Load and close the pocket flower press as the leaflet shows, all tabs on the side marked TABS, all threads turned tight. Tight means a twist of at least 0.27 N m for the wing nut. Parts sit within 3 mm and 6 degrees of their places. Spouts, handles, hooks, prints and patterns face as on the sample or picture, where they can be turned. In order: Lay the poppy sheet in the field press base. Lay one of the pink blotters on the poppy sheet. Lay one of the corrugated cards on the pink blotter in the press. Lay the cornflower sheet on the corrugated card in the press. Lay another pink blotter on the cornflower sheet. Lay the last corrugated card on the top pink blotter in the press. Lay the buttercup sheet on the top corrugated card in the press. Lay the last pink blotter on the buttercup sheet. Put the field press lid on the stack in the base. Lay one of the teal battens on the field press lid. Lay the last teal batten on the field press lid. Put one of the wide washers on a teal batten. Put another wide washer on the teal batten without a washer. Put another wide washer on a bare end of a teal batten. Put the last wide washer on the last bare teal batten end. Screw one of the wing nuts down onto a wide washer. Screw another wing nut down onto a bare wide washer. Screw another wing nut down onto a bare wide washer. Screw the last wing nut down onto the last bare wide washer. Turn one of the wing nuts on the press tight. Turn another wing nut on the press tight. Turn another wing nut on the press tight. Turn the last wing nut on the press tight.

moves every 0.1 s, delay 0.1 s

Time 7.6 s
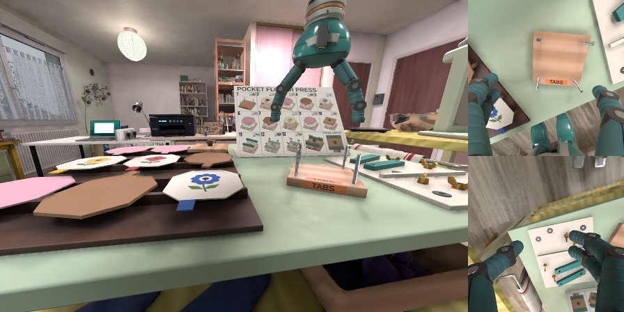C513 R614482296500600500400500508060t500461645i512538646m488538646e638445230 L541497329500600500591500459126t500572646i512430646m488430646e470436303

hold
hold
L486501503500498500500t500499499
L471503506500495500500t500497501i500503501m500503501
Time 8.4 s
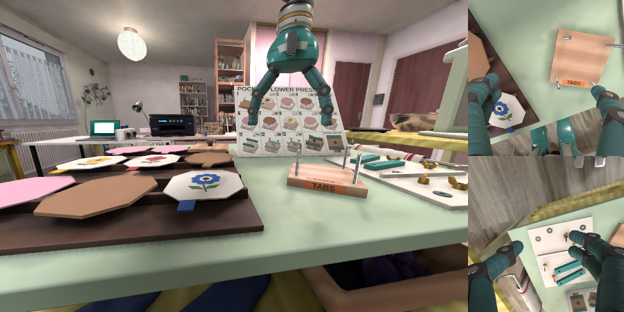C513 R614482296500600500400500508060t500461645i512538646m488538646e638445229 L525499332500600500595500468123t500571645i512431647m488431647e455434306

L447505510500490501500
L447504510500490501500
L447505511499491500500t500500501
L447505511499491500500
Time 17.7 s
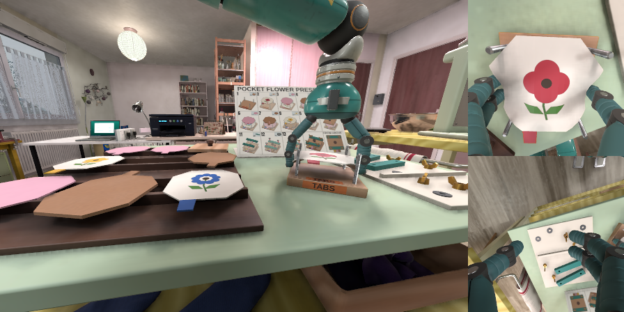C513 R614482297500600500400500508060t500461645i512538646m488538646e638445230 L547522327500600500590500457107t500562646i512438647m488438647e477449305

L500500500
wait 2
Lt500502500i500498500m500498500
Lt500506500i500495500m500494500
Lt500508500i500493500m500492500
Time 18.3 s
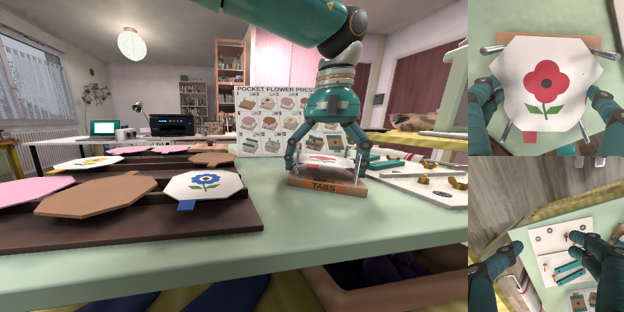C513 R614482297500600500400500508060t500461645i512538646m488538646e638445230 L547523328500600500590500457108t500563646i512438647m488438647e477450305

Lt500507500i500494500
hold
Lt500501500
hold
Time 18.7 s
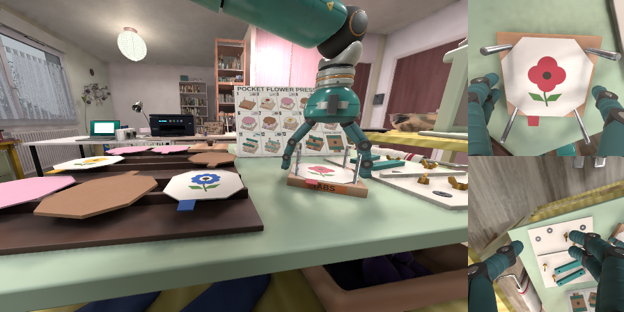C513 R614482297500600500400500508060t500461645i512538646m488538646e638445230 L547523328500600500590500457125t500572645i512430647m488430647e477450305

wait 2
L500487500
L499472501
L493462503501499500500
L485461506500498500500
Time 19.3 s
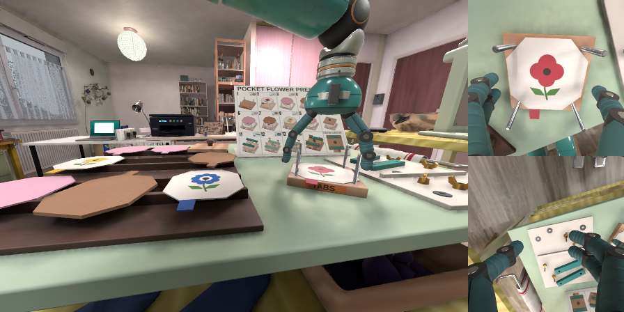C513 R614482297500600500400500508060t500461645i512538646m488538646e638445229 L547517328500600500590500457124t500571645i512430647m488430647e476447304

L471474511500496500500
L458491517500495500500e462488509
L451500520500494500500e455492509
L450501520500494500500e456494507
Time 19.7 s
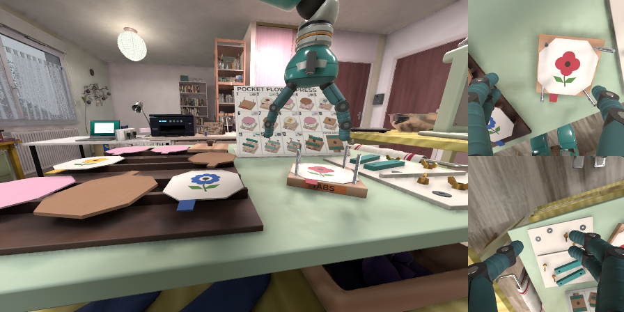C513 R614482297500600500400500508060t500461645i512538646m488538646e638445230 L535506332500600501592500462124t500571645i512430647m488430647e464439306

L451500519500494500500e458495504
L451500519500494500500
L451501519500494500500
L451500520500494501500
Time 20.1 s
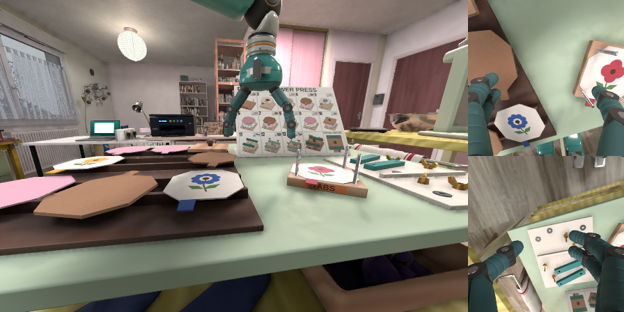C513 R614482297500600500400500508060t500461645i512538646m488538646e638445230 L513506341500600501596500471124t500571645i512430647m488430647e445437308

L451500520500494501500
L451500519500494500500
L451501519500493500500e468499493
L451501519501493500500
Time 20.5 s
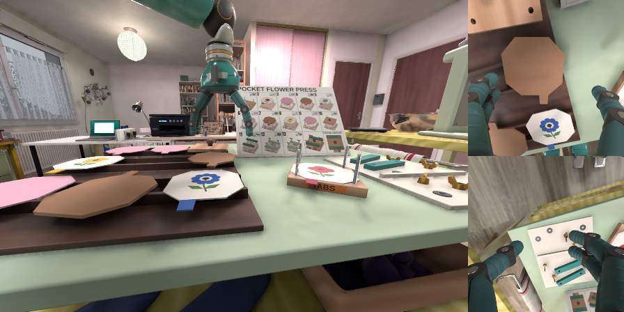C513 R614482297500600500400500508060t500461645i512538646m488538646e638445230 L491506350500600501598500480124t500571645i512430647m488430647e429438307

L452499519501494500500
L451500520500494501500
L451500520500494501500
L451500519500494500500
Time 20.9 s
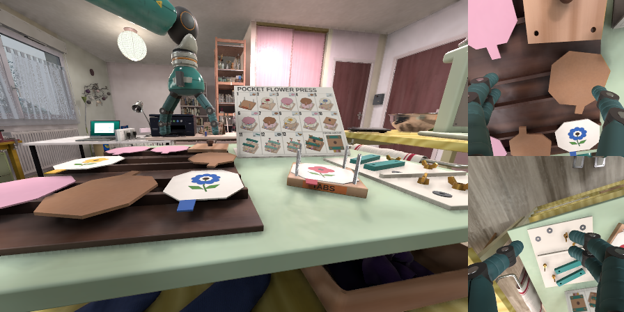C513 R614482297500600500400500508060t500461645i512538646m488538646e638445230 L469506358500600502599500490124t500571645i512430647m488430647e416439304

L451500519501494500500
L451500520501494501500e487503495
L452500520500494501500e492503497
L452500519500494500500
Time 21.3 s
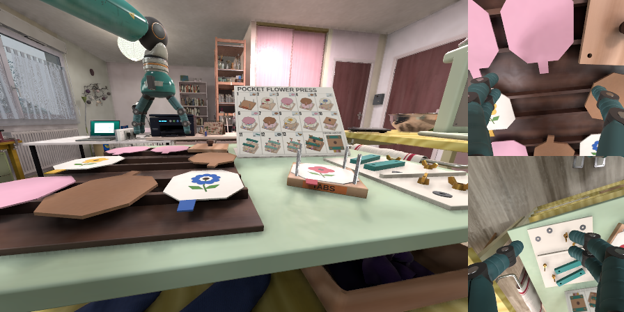C513 R614482297500600500400500508060t500461645i512538646m488538646e638445229 L447506367500600503600500499124t500571645i512430647m488430647e408442301

L451501519501494500500
L451500520501493501500
L452500520501493501500
L456503518500495500500
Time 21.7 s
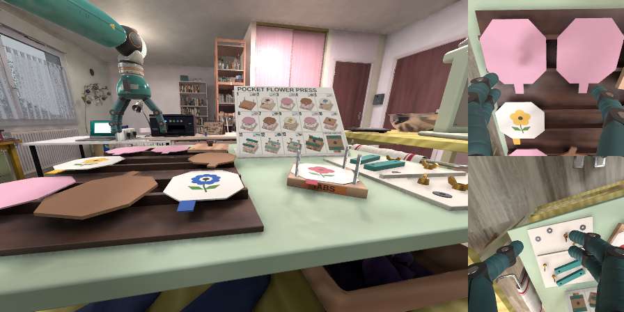C513 R611482289500600500400500510060t500461645i512538646m488538646e634444222 L424506371500600503600500507124t500571645i512430647m488430647e404445297

L467509513500496500500
L481513507
L491509504501499501500
hold
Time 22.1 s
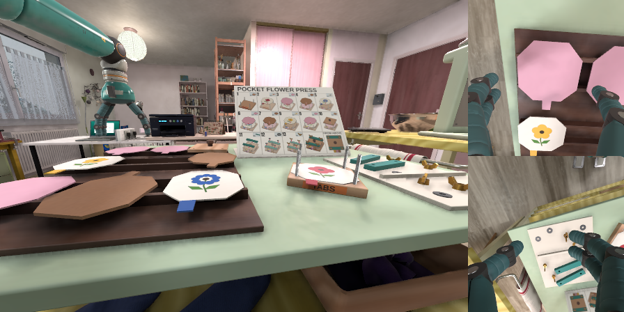C513 R611482289500600500400500510060t500461645i512538646m488538646e634444221 L409509377500600503599500513124t500571645i512430647m488430647e407451301

hold
hold
L502509498
L504519497500501500500
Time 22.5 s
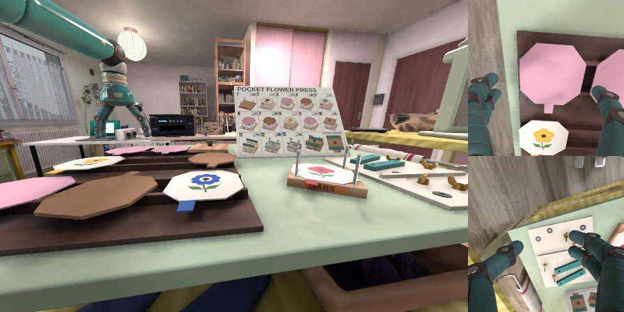C513 R611482289500600500400500510060t500461645i512538646m488538646e634444222 L409510378499600503599500513124t500571645i512430647m488430647e407452301

L504522497500502500500
L504520498
L503516498
L501512499
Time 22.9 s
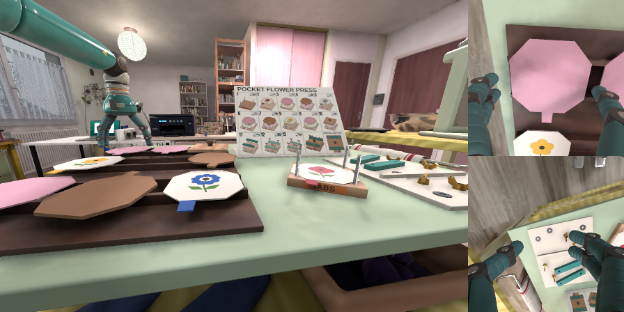C513 R611482289500600500400500510060t500461645i512538646m488538646e634444222 L411518377499600503599501511124t500571645i512430647m488430647e404454300

L502507500
L505502501
L504500501
hold
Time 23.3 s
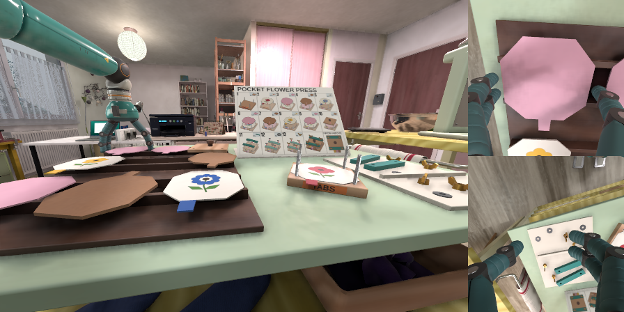C513 R611482289500600500400500510060t500461645i512538646m488538646e634444222 L412522376499600503599500512124t500571645i512430647m488430647e404456300

L499500500
L498501500
L498502500
L499503500
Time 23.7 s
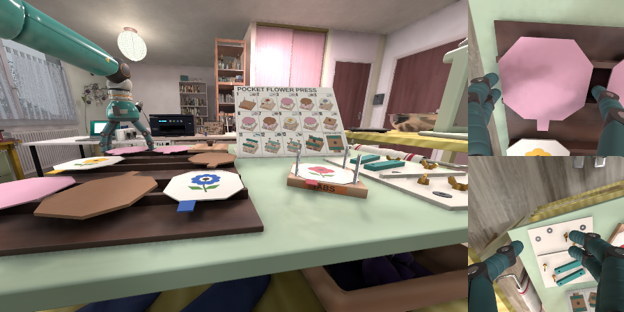C513 R611482289500600500400500510060t500461645i512538646m488538646e634444222 L412522376499600503599500511124t500571645i512430647m488430647e404456300

hold
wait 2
Lt500494500i500505500m500505500
hold
hold
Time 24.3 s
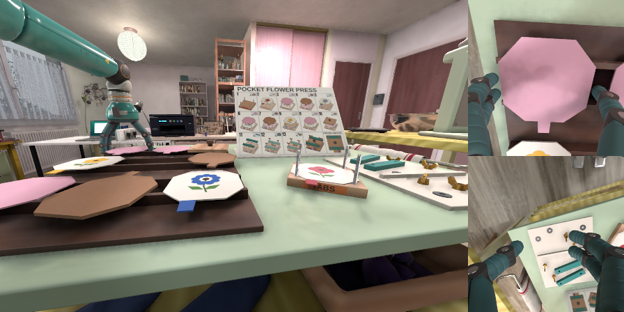C513 R611482289500600500400500510060t500461645i512538646m488538646e634444222 L412523376499600503599500511122t500570646i512431647m488431647e404456300

Lt500497500i500504500m500504500
Lt500500501i500501500m500501500
Lt500500501
Lt500498500i500502500m500502500
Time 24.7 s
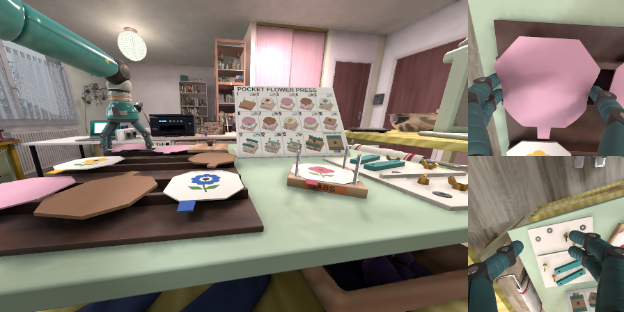C513 R611482289500600500400500510060t500461645i512538646m488538646e634444222 L412523376499600503599500511112t500565646i512436647m488436647e404456300

hold
Lt500498500
Lt500498500i500502500m500502500
Li500502500
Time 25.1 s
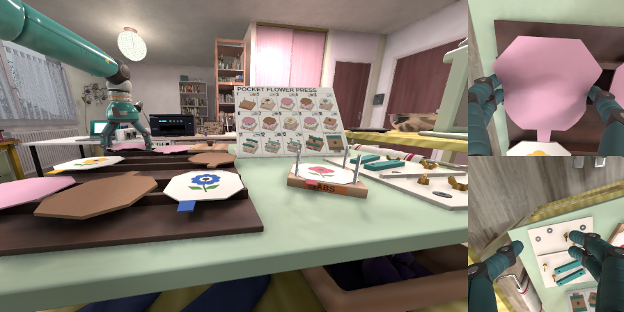C513 R611482289500600500400500510060t500461645i512538646m488538646e634444222 L412523376499600503599500511109t500564646i512438647m488438647e404456300

L500493500t500498500m500502500
L500480500t500498500i500502500
L502466499500501500500
L506457498m500501500e505477497
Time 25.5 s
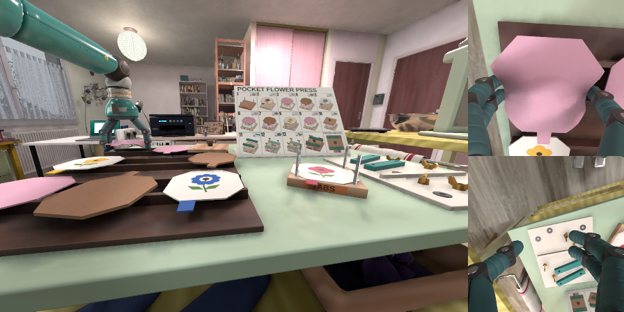C513 R611482289500600500400500510060t500461645i512538646m488538646e634444222 L412519376499600504599500511106t500562646i512439647m488439647e404454300

L518463493500502500500
L535480486500504500500
L545495482500506500500
L548499481500506500500
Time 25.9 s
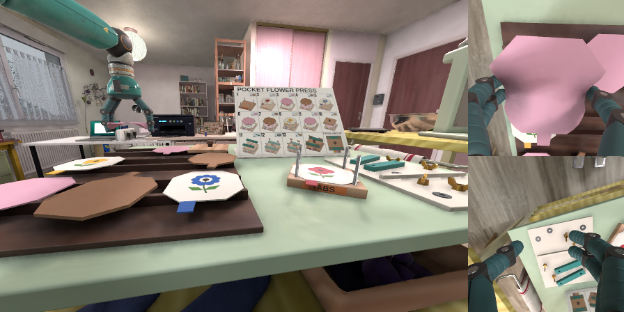C513 R611482289500600500400500510060t500461645i512538646m488538646e634444221 L420505373499600504600500508105t500562646i512440647m488440647e404445298

L550500481499506500500
L550500481499506499500
L549500481500506499500e510490501
L548500481500506500500
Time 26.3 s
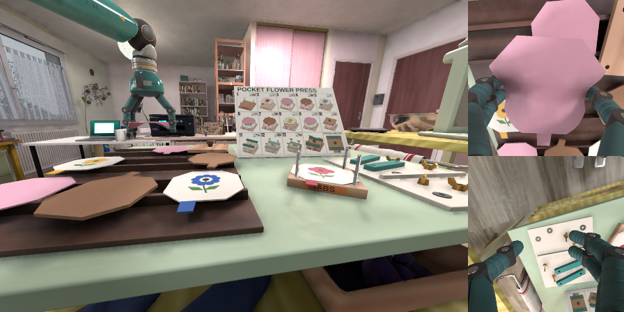C513 R611482289500600500400500510060t500461645i512538646m488538646e634444222 L439504365499600504600501499105t500562646i512440647m488440647e405442297

L548500480500506500500
L549500480500506499500
L549500481499505499500
L548500482499505500500
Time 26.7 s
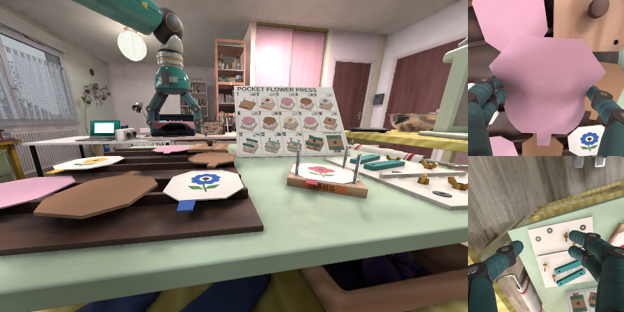C513 R614482297500600500400500508060t500461645i512538646m488538646e638445230 L464505360500600504600501491105t500562646i512440647m488440647e414438302

L549500481500506500500e526494506
L549499481500506499500e528493505
L548500481500506499500
L548500481500506500500
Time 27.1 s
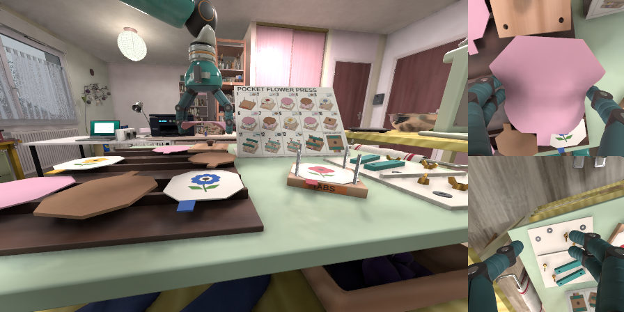C513 R611481289500600500400500510060t500461645i512538646m488538646e634444222 L485504346500600504598500481105t500562646i512440647m488440647e423436302

L548500481500506500500
L549500481500506499500
L549500481500506499500
L548500481500506500500
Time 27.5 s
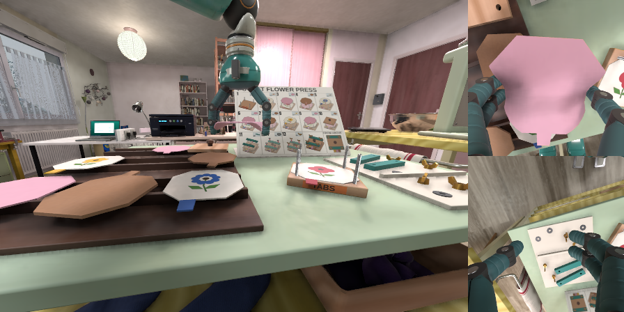C513 R614482297500600500400500508060t500461645i512538646m488538646e638445230 L508504343501600504596500473105t500562646i512440647m488440647e440436308

L548500481500506500500e542499496
L548500481500506500500
L548500481500506500500
L548501481500505499500
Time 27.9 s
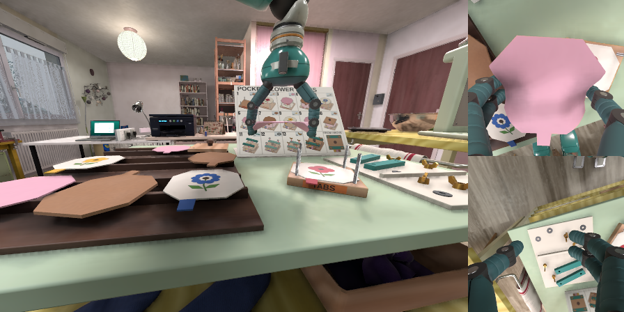C513 R614482297500600500400500508060t500461645i512538646m488538646e638445230 L529504335501600503594501465105t500562646i512440647m488440647e459437307

L540505484500504499500
L526510490500503500500
L513511495500502500500
hold
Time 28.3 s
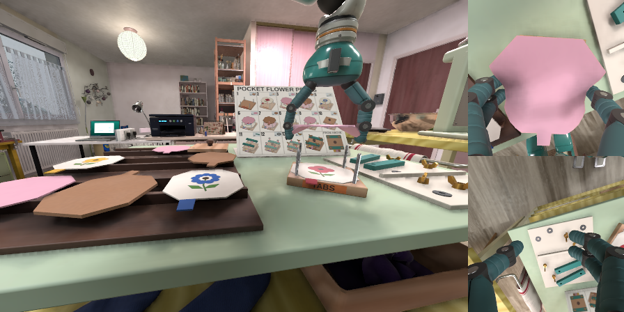C513 R614481297500600500400500508060t500461645i512538646m488538646e638445230 L546507328501600503591501459105t500562646i512440647m488440647e474441303

L500502500501500499500
hold
hold
L499506501
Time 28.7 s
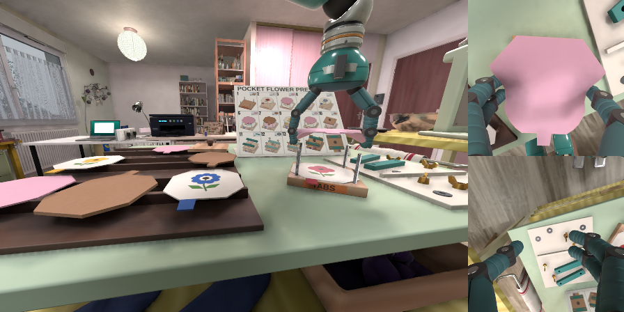C513 R614481297500600500400500508060t500461645i512538646m488538646e638445230 L547508327502600504591500458105t500562646i512440647m488440647e475441303

L499511501499500500500
L499513501
L500513501
L500515500
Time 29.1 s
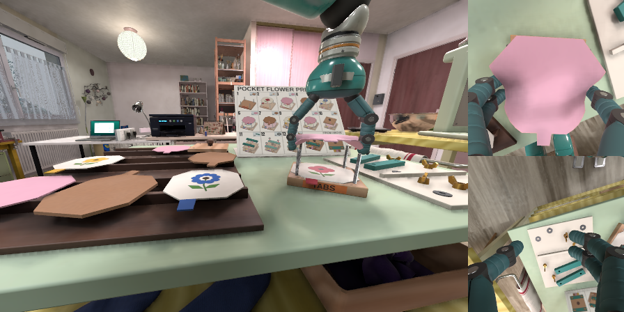C513 R614481297500600500400500508060t500461645i512538646m488538646e638445230 L547512328501600503591500458105t500562646i512440647m488440647e475443304

L500516500
L500518500
L501518499
L500511499
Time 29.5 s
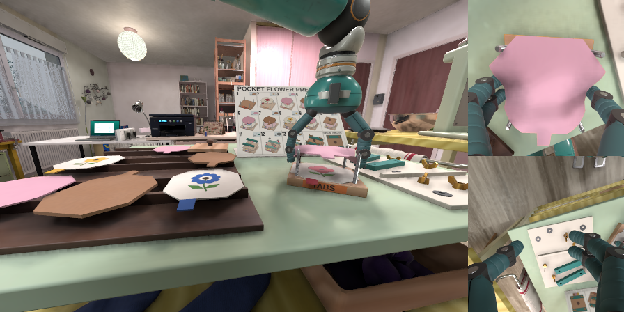C513 R614481297500600500400500508060t500461645i512538646m488538646e638445230 L547519328502600503591500458105t500562646i512440647m488440647e475447305

L500503500
hold
hold
hold
Lt500502500i500498500m500498500
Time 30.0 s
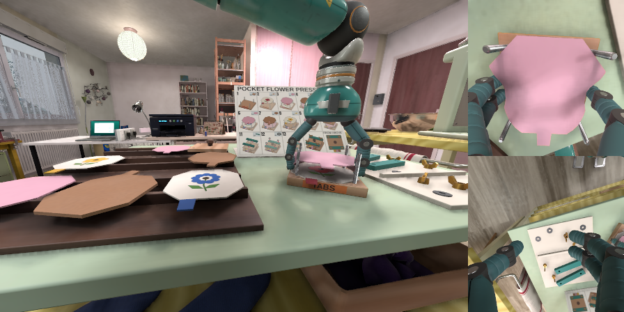C513 R614481297500600500400500508060t500461645i512538646m488538646e638445230 L547522328501600503591500458105t500562646i512440647m488440647e476449305

Lt500506500i500493500m500493500
Lt500509500i500491500m500491500
Li500492500m500491500
Li500496500m500496500
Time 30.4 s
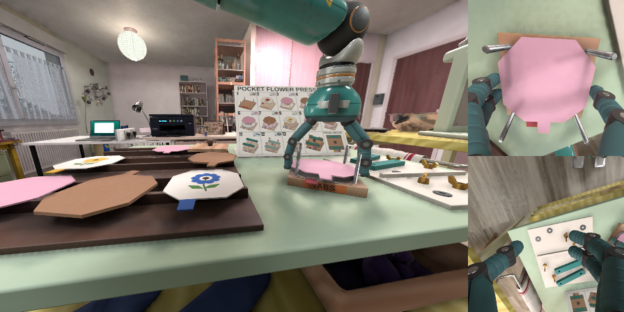C513 R614481297500600500400500508060t500461645i512538646m488538646e638445230 L547522328501600503591500458120t500569646i512432647m488432647e476449305

hold
hold
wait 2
L500486500
L499471500
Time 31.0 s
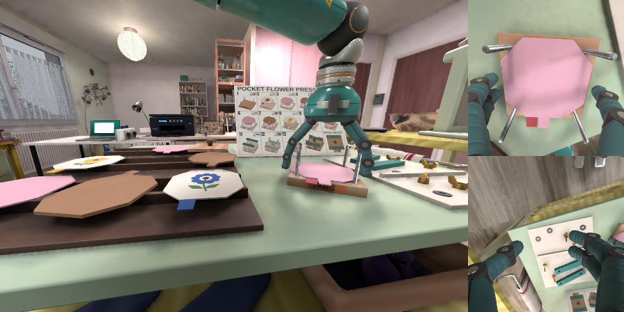C513 R614481297500600500400500508060t500461645i512538646m488538646e638445230 L547522328502600503591500458124t500571646i512430647m488430647e475449305

L492462498500503500500
L483462495500507500500e480473499
L468475491500512500500
L454492487499517501500
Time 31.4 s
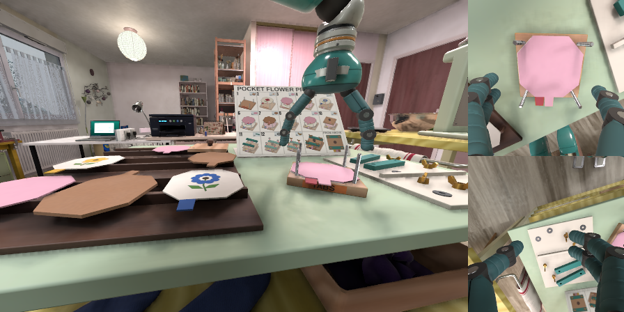C513 R614482297500600500400500508060t500461645i512538646m488538646e638445230 L543507327502600503589500453124t500571646i512430647m488430647e470440305

L448500486499520501500
L448500486499520501500
L449500485499520501500
L449501485499520501500e449496497
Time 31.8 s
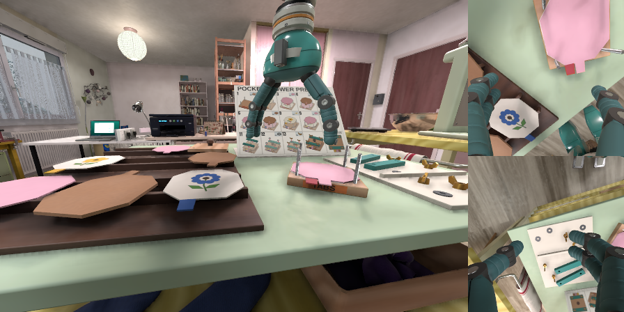C513 R614482297500600500400500508060t500461645i512538646m488538646e638445229 L522505320502600502572500431124t500571646i512430647m488430647e448435307

L449501485499520501500e450496493
L449500485499520501500e450498490
L448500485499520501500
L449500485499520501500
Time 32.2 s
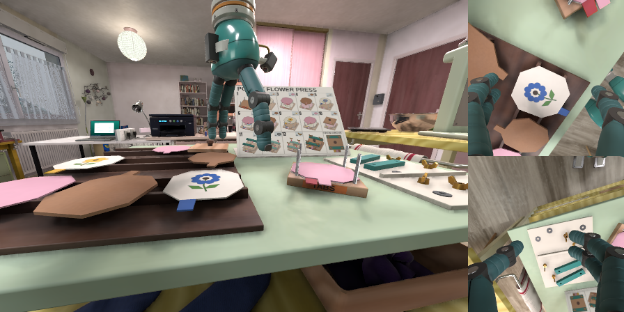C513 R614482297500600500400500508060t500461645i512538646m488538646e638445230 L499505314502600501547500412124t500571646i512430647m488430647e425434304

L449501485499520501500
L449500485499520501500
L449500485499519501500e454505471
L452502486500518502500e458504469
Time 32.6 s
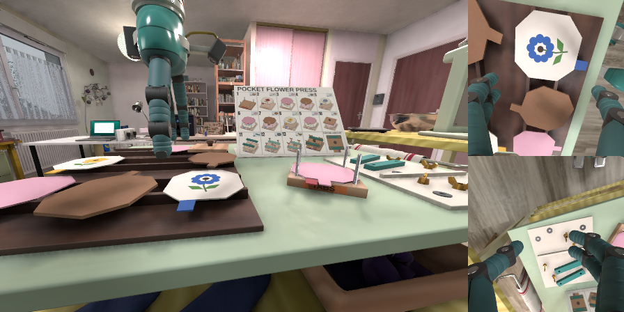C513 R614482297500600500400500508060t500461645i512538646m488538646e638445229 L477506307501600500518500402124t500571646i512430647m488430647e402437295

L465507490500514501500e471505476
L479512494499509501500e483507487
L491509498
L498503500
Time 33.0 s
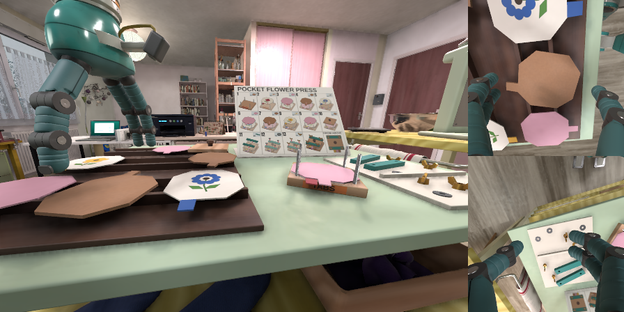C513 R614482297500600500400500508060t500461645i512538646m488538646e638445230 L461508302500600500497500400124t500571646i512430647m488430647e388439284

hold
hold
L501511499500503500500
L501522498500505500500
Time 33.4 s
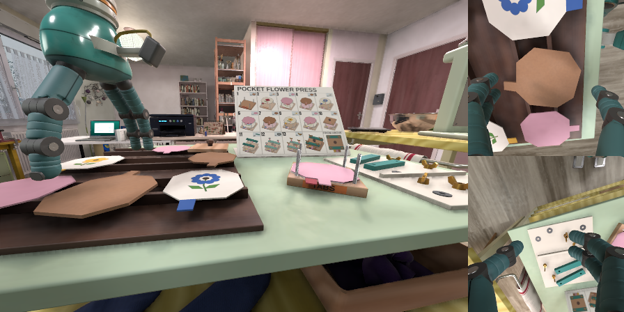C513 R614482297500600500400500508060t500461645i512538646m488538646e638445230 L460510302500600500496500400124t500571646i512430647m488430647e388439284

L501524497500505500500
L501521498500504500500
L500517499
L500513500
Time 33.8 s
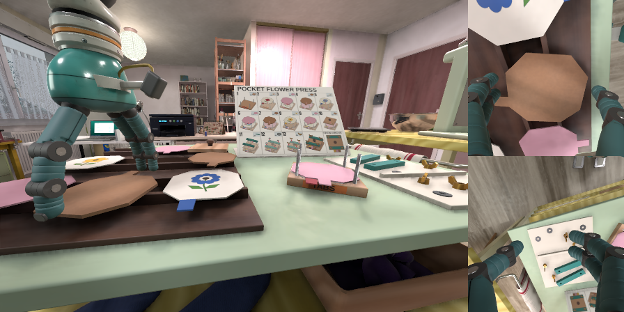C513 R614482297500600500400500508060t500461645i512538646m488538646e638445230 L460520301500600499489499401124t500571646i512430647m488430647e389443287

L500507500
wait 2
L500500500t500495500i500504500m500504500
Li500505500m500505500
Lt500495500
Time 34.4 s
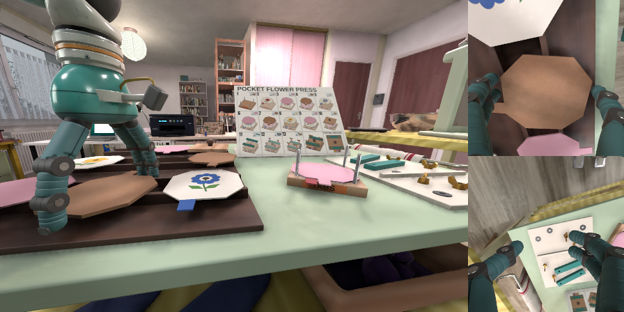C513 R614482297500600500400500508060t500461645i512538646m488538646e638445230 L460522301500600500489500401124t500571646i512430647m488430647e389445288

Li500499500m500504500
Lt500498500m500505500
Lt500501501i500503501m500501501
Lt500496501i500507501m500503501
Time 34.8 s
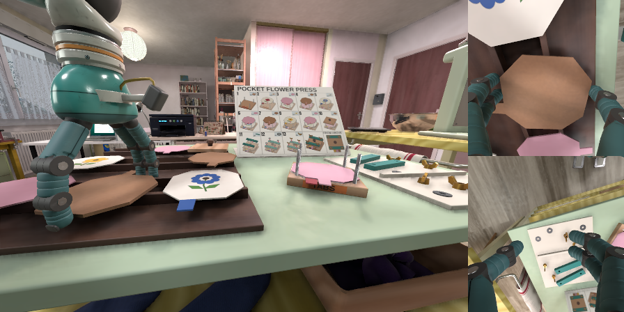C513 R614482297500600500400500508060t500461645i512538646m488538646e638445230 L460522301500600500489500401116t500566646i512432646m488435647e389445288

Lt500495502
Lt500495501i500505501m500504501
Lm500505501
hold
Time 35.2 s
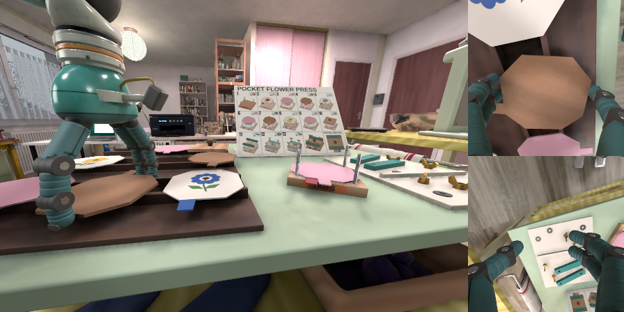C513 R614482297500600500400500508060t500461645i512538646m488538646e638445230 L460522301500600500489500401113t500565646i512434647m488435647e389445288

hold
L500486499i500505501
L501471500
L505460502501496500500e502481493
L512458504500489500500e509479499
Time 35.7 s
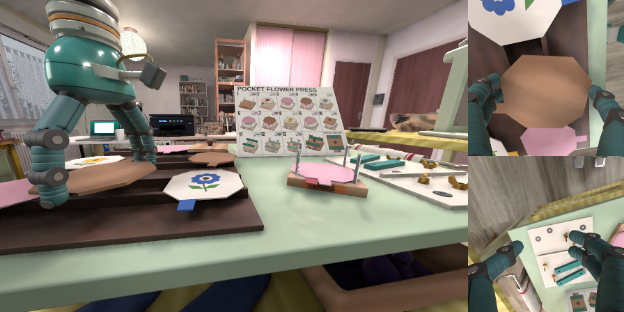C513 R614482297500600500400500508060t500461645i512538646m488538646e638445230 L461516301500600500489500401113t500565646i512435647m488436647e388443287

L525472509500477500500e523484513
L535491513500467500500e533489523
L539500513500463500500t500495501m500505501e539492525
L539500513500462500500e539492522
